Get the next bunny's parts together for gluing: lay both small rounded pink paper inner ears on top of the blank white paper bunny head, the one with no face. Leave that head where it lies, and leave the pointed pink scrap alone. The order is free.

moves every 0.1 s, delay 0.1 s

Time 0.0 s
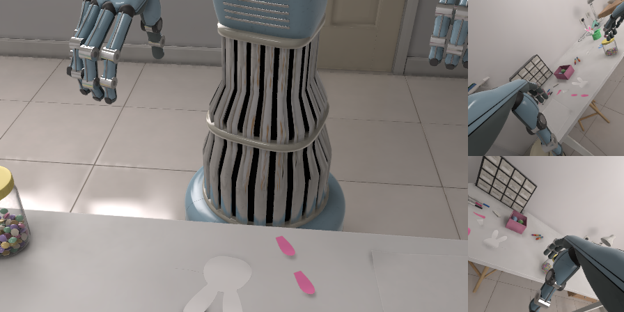C537 R468585413500600500458500409108t516523626i525655627m507655627r489656622l472656603e422520489 L570569405500600500542500591108t516477626i525345627m506345627r489344622l472344603e632569476

hold
Lt507496501i500496499m500499500
Lt536473500i501482492m500487499r500495499l500499499
Lt559442483i502468480m499463490r498480493l496495495
Lt555417457i503461468m499455482r495467484l491490489
Lt515412438i503470469m498455468r493463476l486483479
Lt483436449m499474476r494471475l487483477
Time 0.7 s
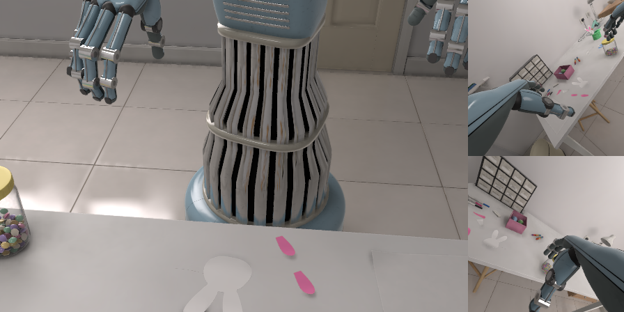C537 R468585413500600500458500409108t516523626i525655627m507655627r489656622l472656603e422520489 L570569405500600500542500591097t576425612i527313608m506310619r487324616l469342601e632569476

Lt478468474i501494490m499490488r497488486l492492488
Lt486490494i501500500m500501501r499495493l497497495
Lt494502507i502509514m500530527r500512513l499501501
Lt490508516i503518524m500602538r504572540l503530523
Lt482514520i502532533m501642490r509631512l515586522
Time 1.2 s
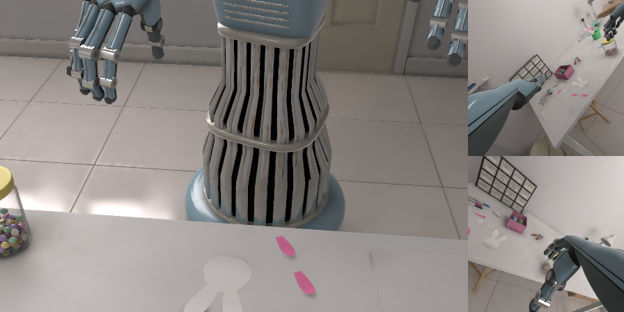C537 R468585413500600500458500409108t516523626i525655627m507655627r489656622l472656603e422520489 L570569405500600500542500591051t562363564i530299592m505292605r481299595l457330586e632569476

Lt476515515m501615448r509626455l521608481
Lt483510507r506571433l514578447
Lt490505502i500507505r501517459l508528450
Lt497502502m500502491l504503481
Lm500500492r500500497l502500497
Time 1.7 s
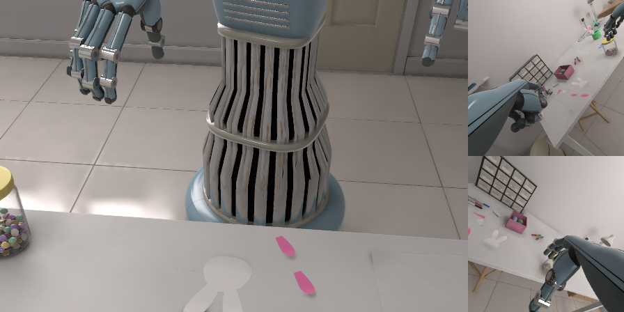C537 R468585413500600500458500409108t516523626i525655627m507655627r489656622l472656603e422520489 L570569405500600500542500591000t536379584i532331625m506438577r491442568l478442563e632569476

L499503498500501500500t499501502i500501501r500500497l501500498
L497507495499502500500t499501500
L494516489498505501500r500500497l500500498
L490525483498507501500l500500498
L487532478497509501500
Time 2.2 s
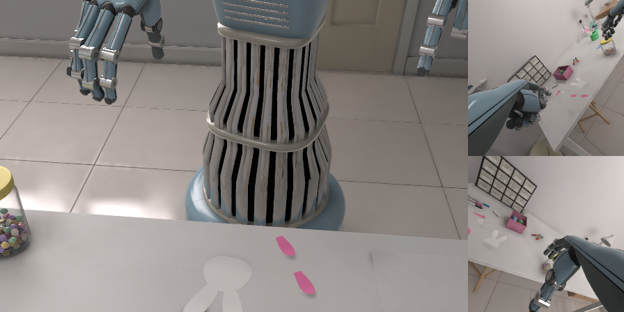C537 R468585413500600500458500409108t516523626i525655627m507655627r489656622l472656603e422520489 L568572403499600499545501589000t534381586i532333627m506438569r491442565l479442558e632571476

L486536476497511502500
L486538474497511502500
L485539473496511502500r500499499
L484538473496511502500
L484538474497511503500
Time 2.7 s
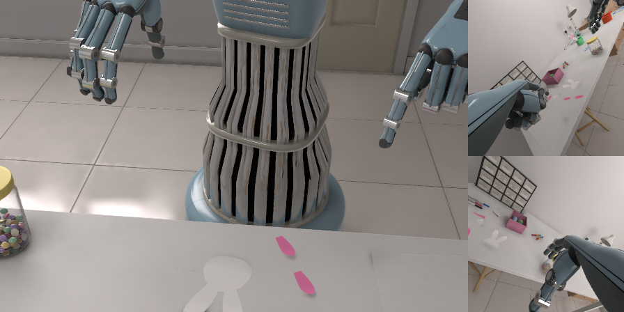C537 R468585413500600500458500409108t516523626i525655627m507655627r489656622l472656603e422520489 L560592389496600495562506578000t534381586i532333627m506438569r491442563l478442556e629579473

L484538473497510503500
L484538472497510503500
L484537472497511503500
L484536472496511503500
L484532475497509502500
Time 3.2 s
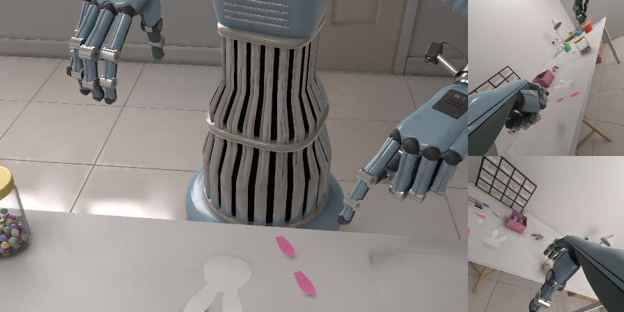C537 R468585413500600500458500409108t516523626i525655627m507655627r489656622l472656603e422520489 L551613374490599493576512564000t534381586i532333627m506438569r491441563l478442556e618589463

L485527478498507502500
L489519483498506502500
L493511490
R500499501 L497505495499501500500
hold
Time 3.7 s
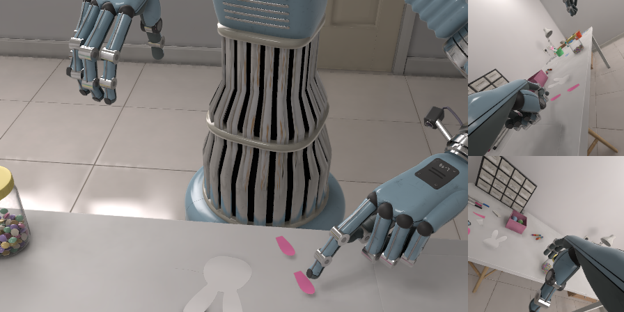C537 R468585413500600500458500409108t516523626i525655627m507655627r489656622l472656603e422520489 L544626364485599491583517553000t534381586i532333627m506438569r491441563l478442556e606597454

L500500500
hold
hold
L500503500
L501508499
L502510499
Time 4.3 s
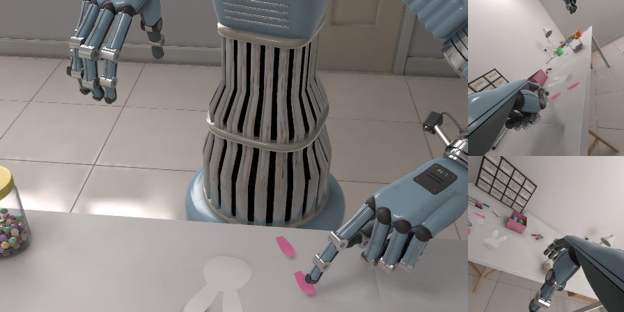C537 R468584413500600500458500409108t516523626i525655627m507655627r489656622l472656603e422520489 L544627363485598491583517553000t534381586i532333627m506438569r491441563l478442556e605597454

L501510499
L501508499
L500505500
hold
L500502501
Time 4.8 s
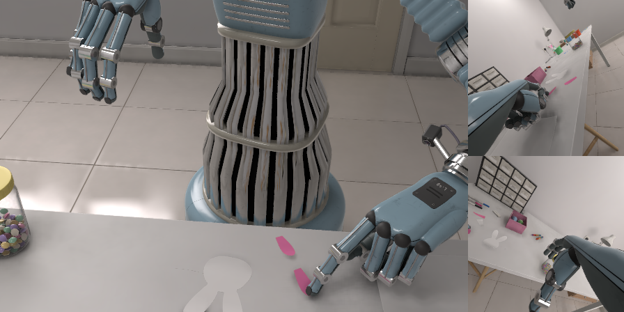C537 R468584413500600500458500409108t516523626i525655627m507655627r489656622l472656603e422520489 L544631362485598491583518553000t534381586i532333627m506438569r491441563l478442556e603599454

hold
hold
hold
L496501501500498499500
L491501502500495499500i500502501
L485501504501491499500
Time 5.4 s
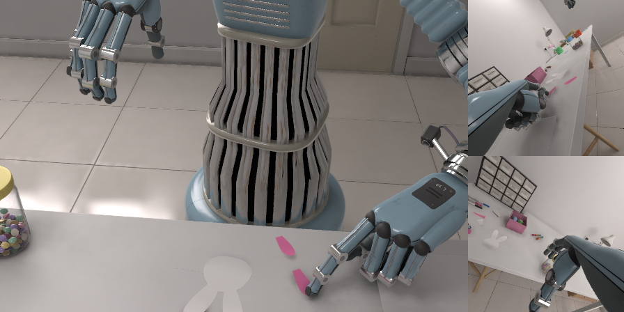C537 R468585413500600500458500409108t516523626i525655627m507655627r489656622l472656603e422520489 L544632362485598490582518554000t534381586i532332626m506438569r491441563l478442556e604600455

L480501506501487499500
L477502508500485499500i500502502
L475502510500484499500
R500500500 L475502510500484500500
L476501510500484500500i501504502
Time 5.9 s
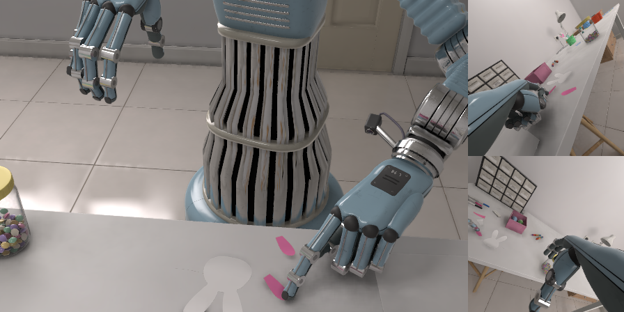C537 R468584413500600500458500409108t516523626i525655627m507655627r489656622l472656603e422520489 L534632366488598487567517572000t534381586i531331626m506438569r491441563l478442556e605603460

L476501510501484499500
L475501510501485499500
L477501510500487499500
L481501509500490499500
L487501506501493499500i500503502
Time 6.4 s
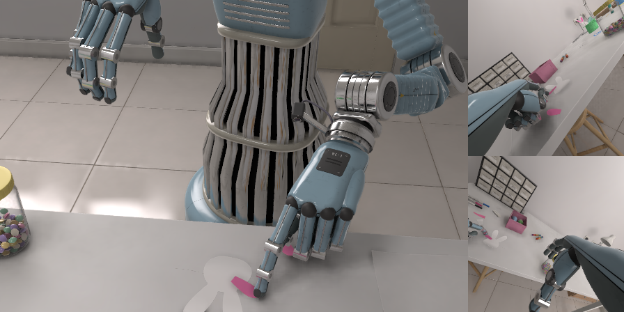C537 R468585413500600500458500409108t516523626i525655627m507655627r489656622l472656603e422520489 L522632370491598484546518587000t534381586i532333627m506438569r491441563l478442556e591616464

L492501504501496499500
hold
L498501501
hold
hold
L500496501
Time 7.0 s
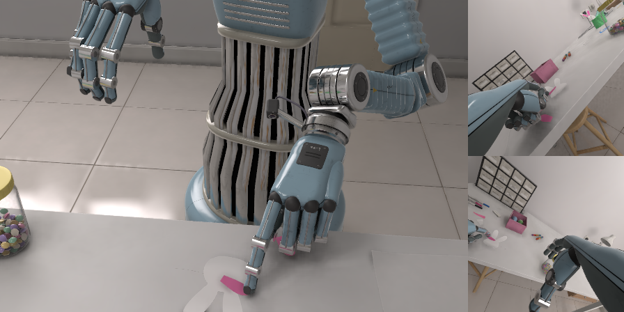C537 R468585413500600500458500409108t516523626i525655627m507655627r489656622l472656603e422520489 L517632373493598483538518591000t534381586i532333627m506438569r491441563l478442556e586619465

L500493500
L504494497
L508498495i500499499
L507502496i500498499
L503505499
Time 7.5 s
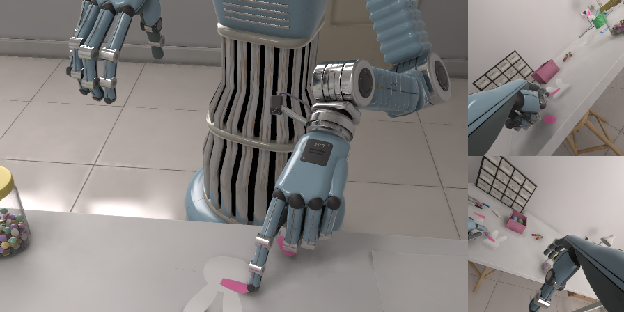C537 R468585413500600500458500409108t516523626i525655627m507655627r489656622l472656603e422520489 L519630372494598484538517591000t534381586i532336629m506438569r491441563l478442556e587618463

L498504502
L494501504
L492500505
L492500505
L494499504i500500499
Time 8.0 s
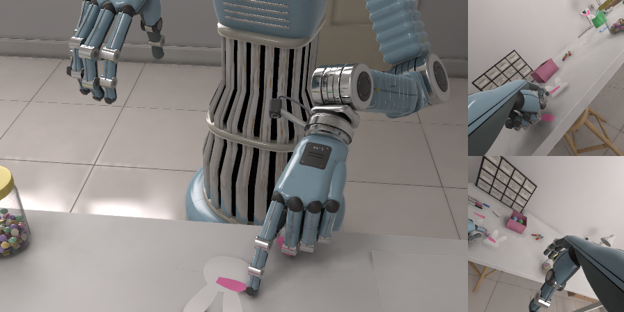C537 R468585413500600500458500409108t516523626i525655627m507655627r489656622l472656603e422520489 L518631373494598484538517591000t534381586i532333627m506438569r491441563l478442556e586619464

L497498502
L498498502
L497499502
Li500500501
hold
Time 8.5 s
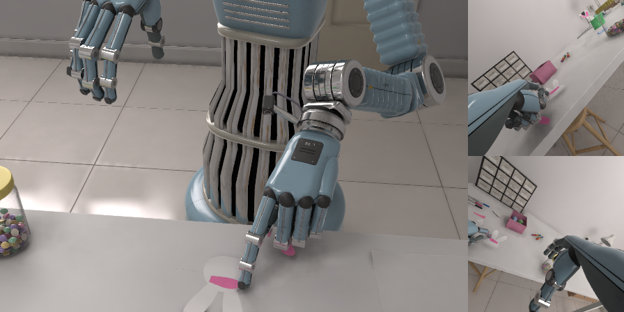C537 R468585413500600500458500409108t516523626i525655627m507655627r489656622l472656603e422520489 L516631374494598484538517591000t534381586i532333626m506438569r491441563l478442556e585619464

hold
hold
L503495500
L506491501500501500500
L514489507500502500500
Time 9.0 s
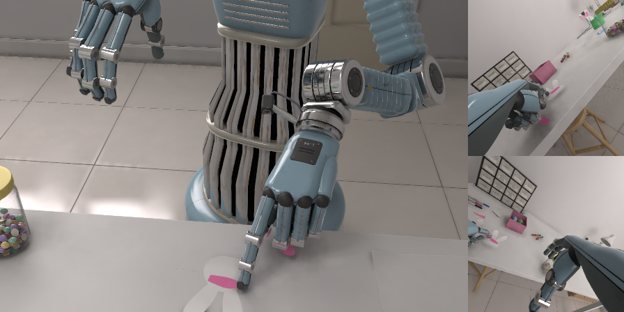C537 R468585413500600500458500409108t516523626i525655627m507655627r489656622l472656603e422520489 L516630374494598484538517591000t534381586i532333627m506438569r491441563l478442556e585619464

L521489513500503500500
L526492518500504500500
L527497521500504500500
L524501520500503500500
L519503517500503500500
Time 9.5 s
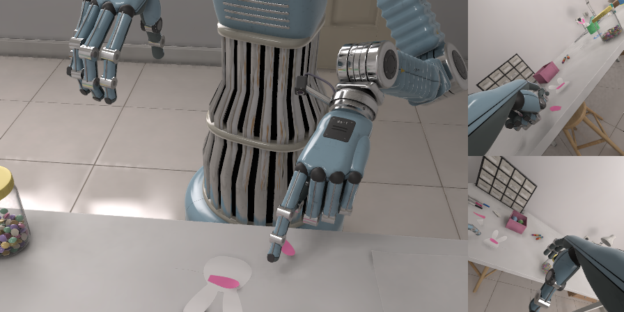C537 R468585413500600500458500409108t516523626i525655627m507655627r489656622l472656603e422520489 L527626381493598484543518588000t534381586i532333627m506438569r491441563l478442556e598616470

L513504511
L508503506501501500500
hold
L501500501
hold
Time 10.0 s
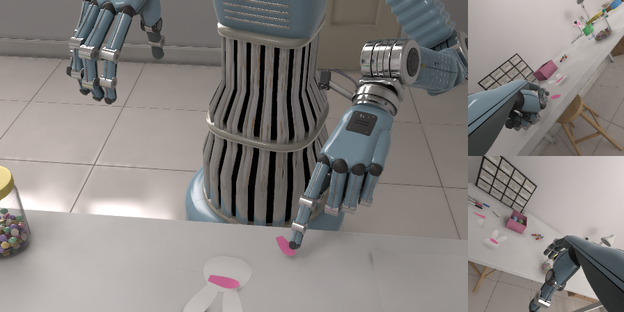C537 R468585413500600500458500409108t516523626i525655627m507655627r489656622l472656603e422520489 L534627386492598485546517587000t534381586i532333627m506438569r491441563l478442556e605614477

hold
L499504500
L499507499
L500508499
L500508500
L500506500
